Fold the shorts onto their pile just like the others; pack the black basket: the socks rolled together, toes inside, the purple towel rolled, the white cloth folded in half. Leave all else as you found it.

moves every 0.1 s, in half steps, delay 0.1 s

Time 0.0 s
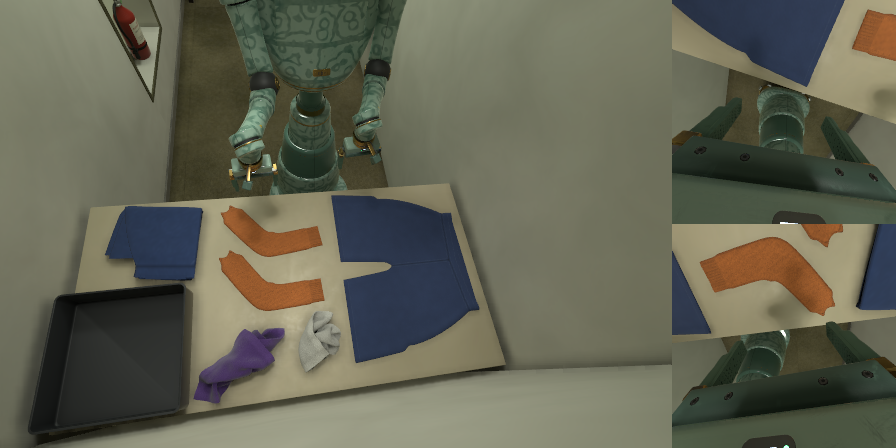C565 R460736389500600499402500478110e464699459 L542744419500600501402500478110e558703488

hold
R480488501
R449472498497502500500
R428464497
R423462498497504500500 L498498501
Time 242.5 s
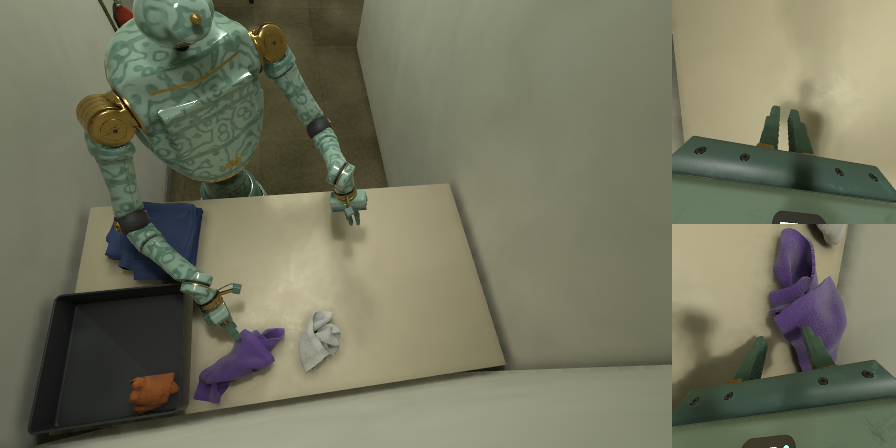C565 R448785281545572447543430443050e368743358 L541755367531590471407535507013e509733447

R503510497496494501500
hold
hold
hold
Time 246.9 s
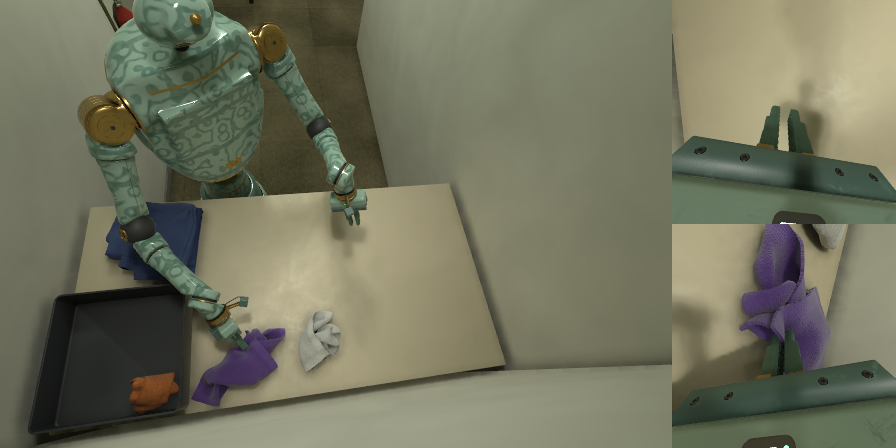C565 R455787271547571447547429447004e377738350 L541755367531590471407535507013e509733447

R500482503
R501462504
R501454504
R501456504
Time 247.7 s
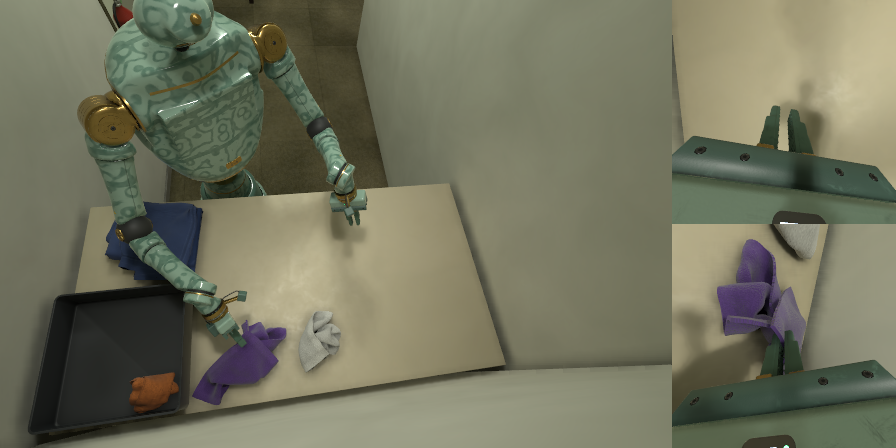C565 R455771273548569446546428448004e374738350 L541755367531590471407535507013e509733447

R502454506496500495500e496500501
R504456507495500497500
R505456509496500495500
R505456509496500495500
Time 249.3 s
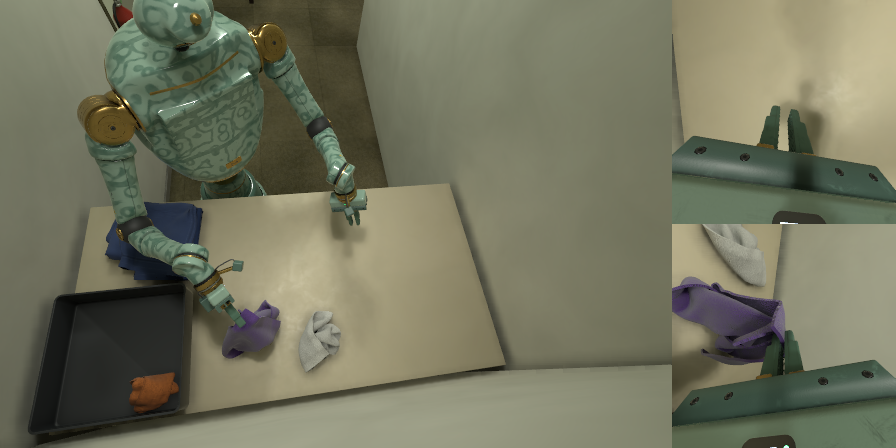C565 R459735282554557439537418456004e375738350 L541755367531590471407535507013e509733447

hold
hold
hold
hold
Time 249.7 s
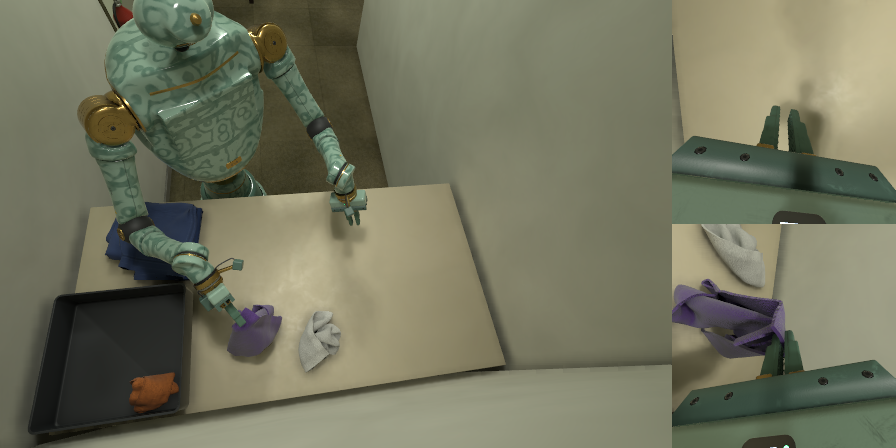C565 R459735282554557439537418456004e375738350 L541755367531590471407535507013e509733447

hold
hold
hold
hold
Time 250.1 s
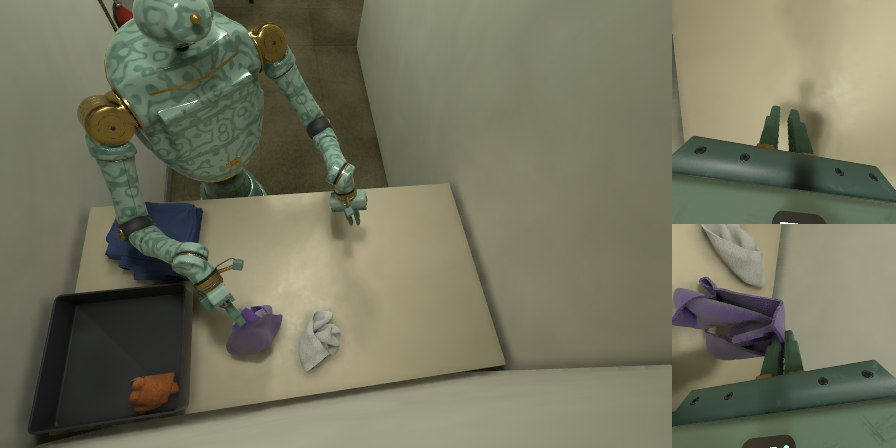C565 R459735282554557439537418456004e375738350 L541755367531590471407535507013e509733447

hold
hold
hold
hold
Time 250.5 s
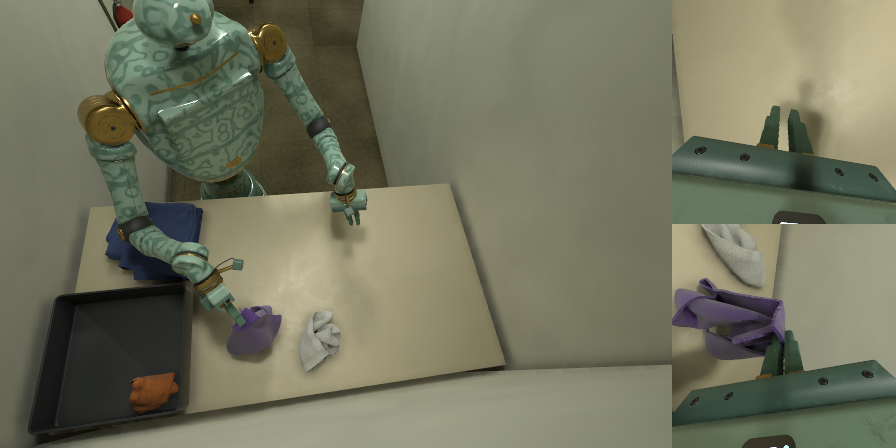C565 R459735282554557439537418456004e375738350 L541755367531590471407535507013e509733447

hold
hold
hold
hold
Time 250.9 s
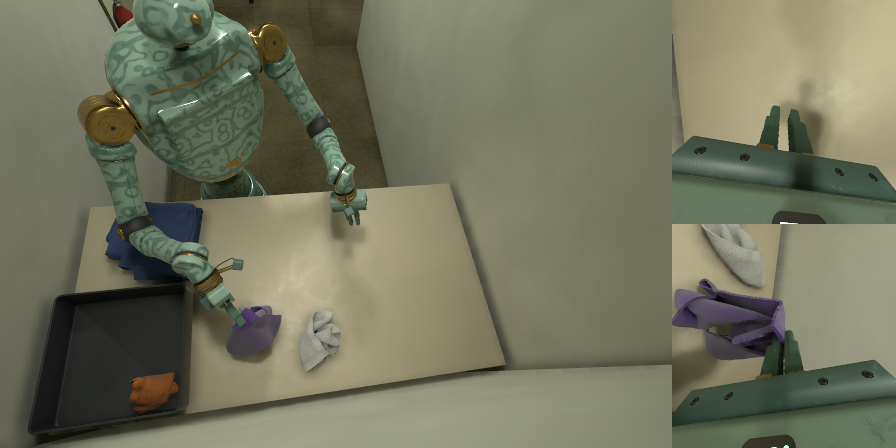C565 R459735282554557439537418456004e375738350 L541755367531590471407535507013e509733447

hold
hold
hold
R498494501e495492497 L498494501
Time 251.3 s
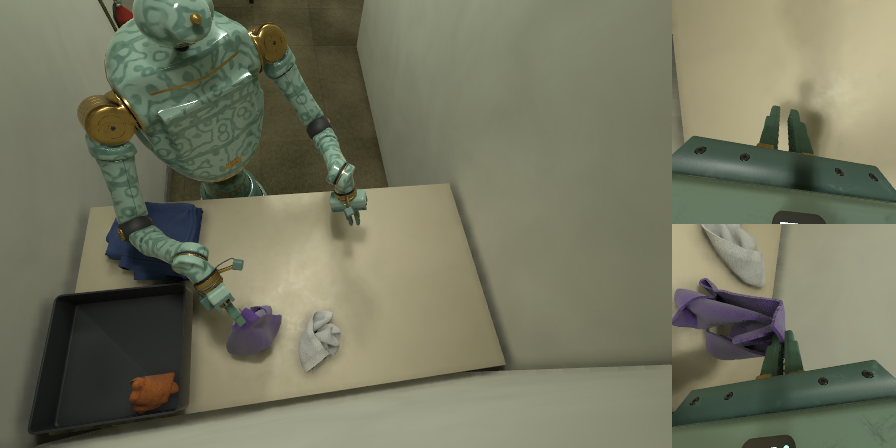C565 R459735282554557439537418456004e375738350 L541755367531590471407535507013e509733447

R498484501e488478492 L498484501e497486500
R501472502e485464489 L500474500e494476499
R498462501e484452487 L500464500e494464499
R498454501e485446489 L498456501e496456501
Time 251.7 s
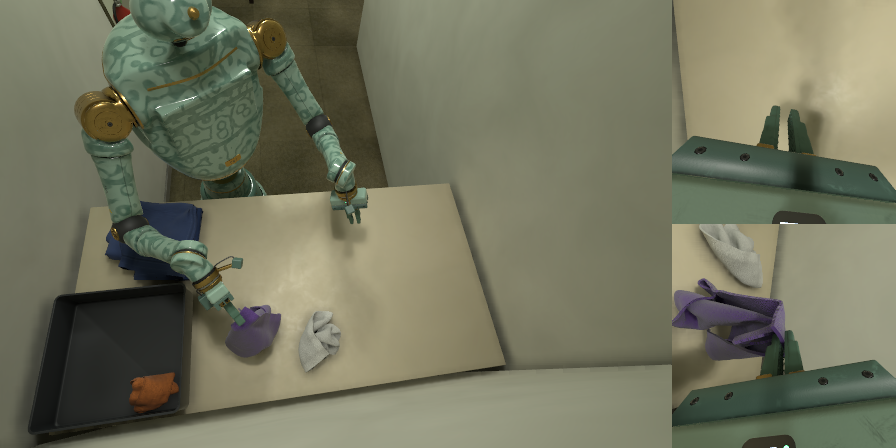C565 R459731282554557438537418457004e374734348 L541751367532590471407535507013e509730447

R498446501e487442487 L498446501e496454498
R500446500499500498500e490444488 L498446501e495454497
R500454500e491448492 L500452500e496456498
R500460500e492452496 L500460500e497458503
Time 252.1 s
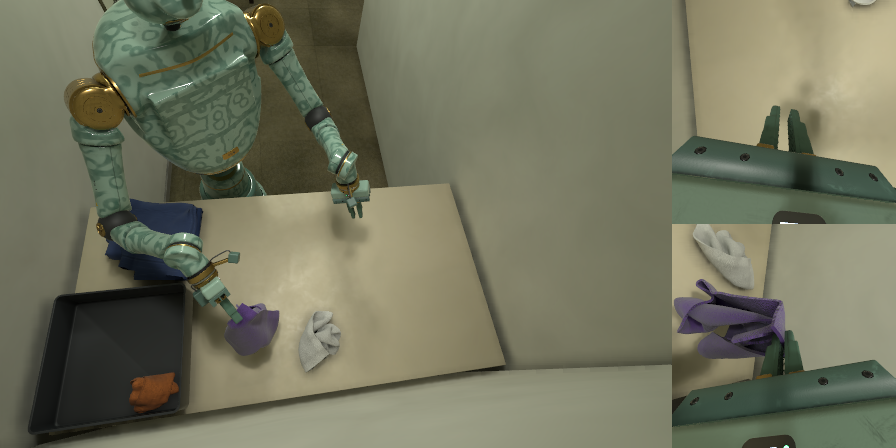C565 R459720282554557438537418457004e371722346 L541740367531590471407535507013e508720447

R500462503e493454498 L500462503e497460503
R498458501e495452497 L500460503e496458501
R498458501e495452497 L500460500e496458501
R500458500e495452497 L500460500e496458501
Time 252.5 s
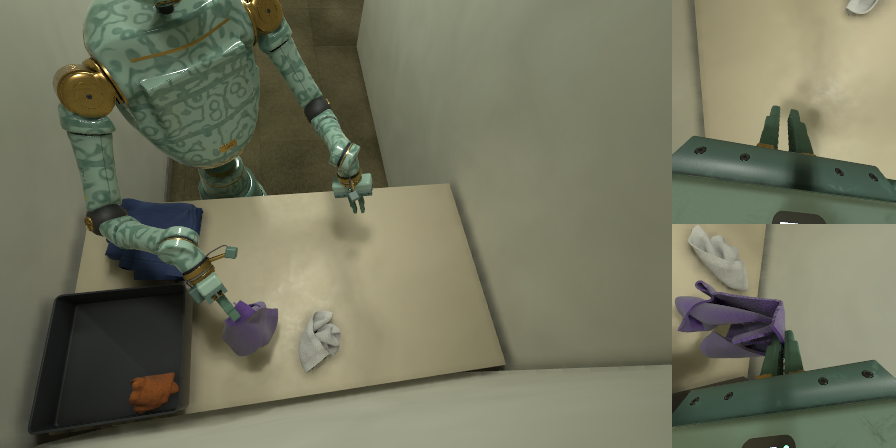C565 R459711282554557438537418457004e369709345 L541730367531590471407535507013e507709447

R500456500e496450495 L498458501e497456500
R498460501e495452497 L498460501e497458503
R500460503e495454497 L498460501e497458500
R498458501e496452495 L500458500e497458500
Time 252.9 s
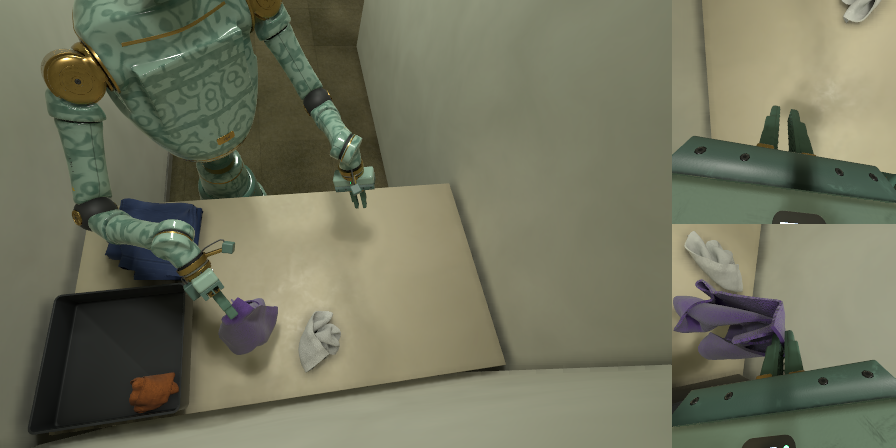C565 R459703282554557438537418457004e368701344 L541723367531590471407535507013e506702447

R500458500e496452495 L500458500e497458500
R500460500e495454497 L500460500e497460500
R498462501e496456498 L498462501e496462501
R498460501e496452495 L498458501e497460500
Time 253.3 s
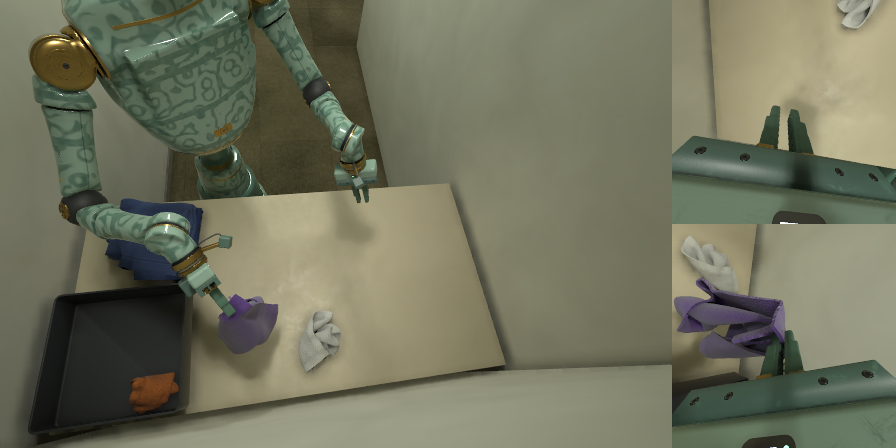C565 R459694282554557438537418457004e367691343 L541714367532590471407535507013e506693447

R498460501e495452494 L498460501e497460500
R500460500e495452494 L500462500e496460498
R500464500e495452497 L500464500e494462499
R500470500e493454498 L500472500e494462502
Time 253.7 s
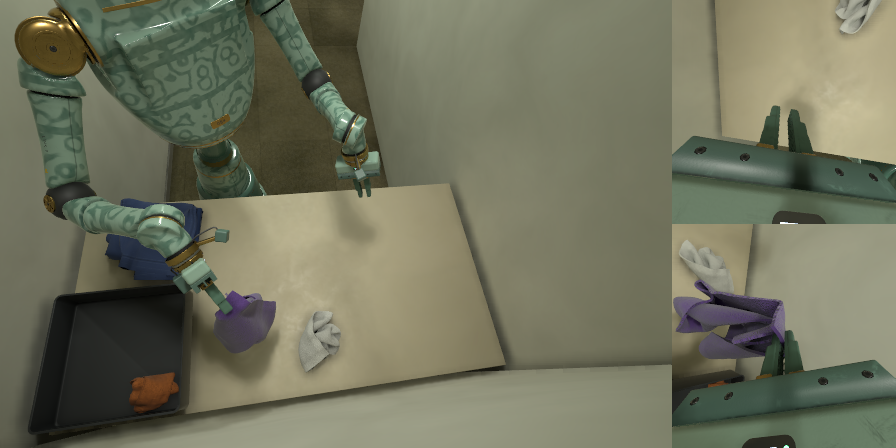C565 R459686282554557438537418457004e366681342 L541705367531590471407535507013e505684447

R500480503e493466495 L501482502e496476501
L500492503
hold
hold
